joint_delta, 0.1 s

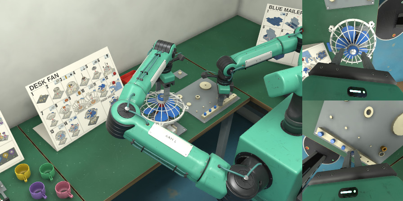R joints 109 54 -113 122 -85 78 22, 484 -243 40, 0 0 -100, 69 -72 0, 10. L joints 109 23 -92 90 107 -95 141, 587 50 198, 0 1 -100, -96 29 0, 58. Torso joints 493. Base. Camera -218 899 1168, 54 -53 -65, -69 -72 1

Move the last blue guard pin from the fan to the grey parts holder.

R500500500500500500500490 L491505499510496508504500 B500500500
